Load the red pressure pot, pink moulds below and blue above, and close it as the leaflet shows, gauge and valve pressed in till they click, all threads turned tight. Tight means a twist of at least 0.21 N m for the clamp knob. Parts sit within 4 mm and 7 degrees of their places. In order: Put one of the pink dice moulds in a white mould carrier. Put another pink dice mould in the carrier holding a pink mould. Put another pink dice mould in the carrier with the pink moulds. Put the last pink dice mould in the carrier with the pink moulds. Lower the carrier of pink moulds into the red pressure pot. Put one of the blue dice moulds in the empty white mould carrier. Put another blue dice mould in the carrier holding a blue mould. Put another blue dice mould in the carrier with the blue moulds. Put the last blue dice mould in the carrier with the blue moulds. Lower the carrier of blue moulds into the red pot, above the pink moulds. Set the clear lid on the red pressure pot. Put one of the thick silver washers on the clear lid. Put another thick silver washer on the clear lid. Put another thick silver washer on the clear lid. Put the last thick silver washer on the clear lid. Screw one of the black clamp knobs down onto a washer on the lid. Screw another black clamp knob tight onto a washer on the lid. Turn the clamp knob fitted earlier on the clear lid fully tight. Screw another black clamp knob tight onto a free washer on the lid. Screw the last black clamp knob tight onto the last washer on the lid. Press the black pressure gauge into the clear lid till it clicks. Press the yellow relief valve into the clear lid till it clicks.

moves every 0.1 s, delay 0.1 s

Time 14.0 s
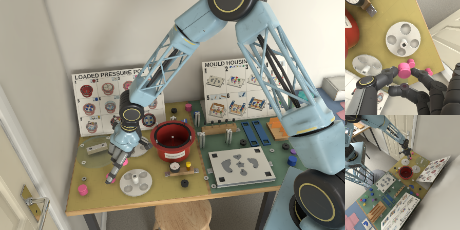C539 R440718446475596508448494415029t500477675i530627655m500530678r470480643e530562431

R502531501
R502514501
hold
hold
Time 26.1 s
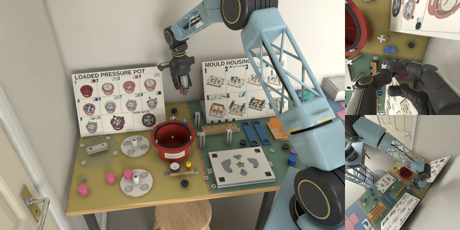C539 R499696537507599508478493597029t500474676i530480643m500527678r470480643e544568445

R475502434499501500500e486475468
R475502434499502500500e486478468
R475503435e486481468
R475503435500502500500e486483469
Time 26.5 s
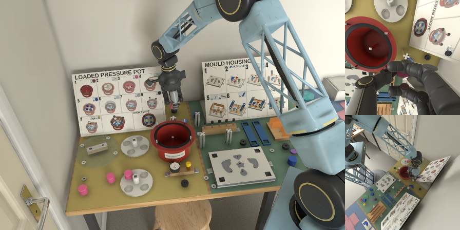C539 R488697509507599508480493598029t500474676i530480643m500527678r470480643e538557432

R474502434e487484469
R475502434499501500500
R475502435499501499500
R475503435
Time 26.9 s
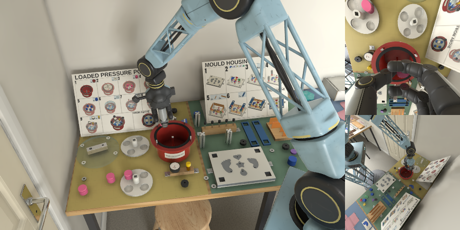C539 R477698482507599508482493598029t500474676i530480643m500527678r470480643e532550418

R475502434499501500500
R475502434499502500500
R475504436
R477516439500501500500e481502478
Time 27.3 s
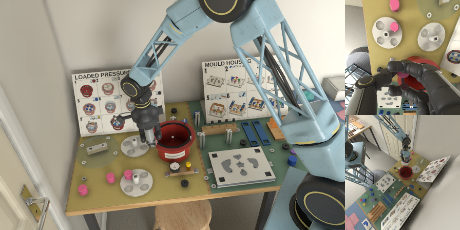C539 R466700455508599508484494598029t500474676i530480643m500527678r470480643e526546404

R480530447500501500500
R487545466
R493554483
R499549496
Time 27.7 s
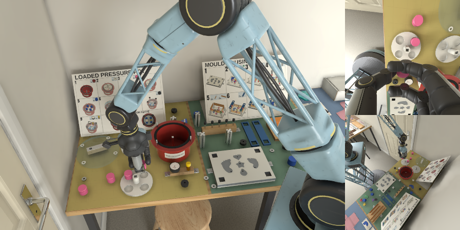C539 R457714432509599508485493599029t500474676i530480643m500526678r470480643e511553398

R500536500
R501518500
hold
hold
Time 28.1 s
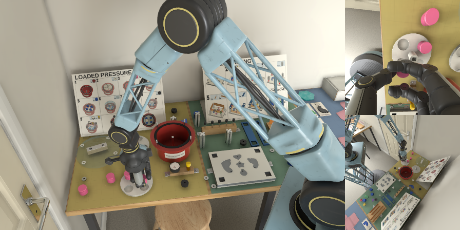C539 R457727432509599507485494599029t500474676i530480643m500526678r470480643e505559400

hold
R501504500
R502508500
R502512500
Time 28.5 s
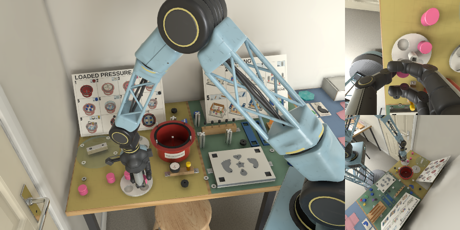C539 R458728432508599507485494599029t500474676i530480643m500526678r470480643e505560400

R500512500
R500511500
R500508500
R500508500
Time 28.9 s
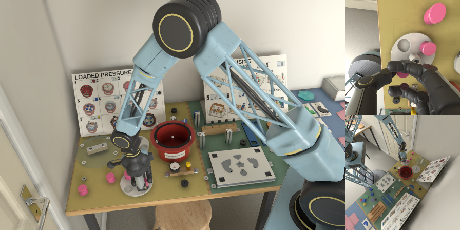C539 R458733432508599507485494599029t500474676i530480643m500526678r470480643e502563401

R500508500
hold
hold
hold
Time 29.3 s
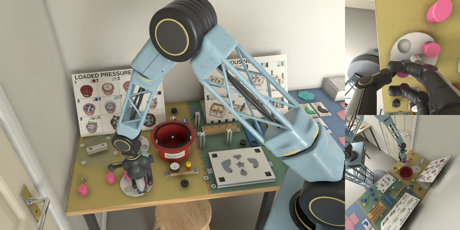C539 R458735432508599507485494599029t500474676i530480643m500526678r470480643e501565402

hold
Rt500491500m500508500
R500500500t500486500
Rt500486499m500508500
Rt500492500m500505500
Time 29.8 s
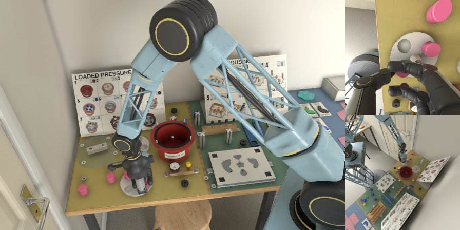C539 R458735432508599508485494599043t500466676i530480643m500532678r470480643e501565402

Rt500499500m500501500
Rt500504500m500498500
hold
Rt500503500
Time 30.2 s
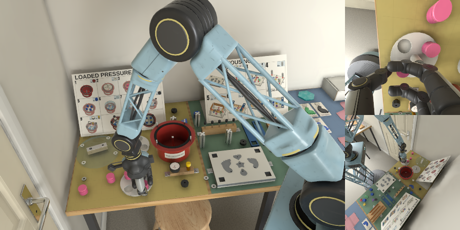C539 R458735432508599508485494599049t500462676i530480643m500534678r470480643e501565402

hold
hold
R500488500
R498475501
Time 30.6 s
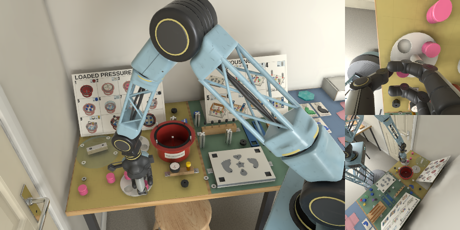C539 R458735432508599507485494599044t500465676i530480643m500533678r470480643e501565402

R490464505499496502500
R480464511499491504500e524483510
R467474520498485506500
R456486525497481507500
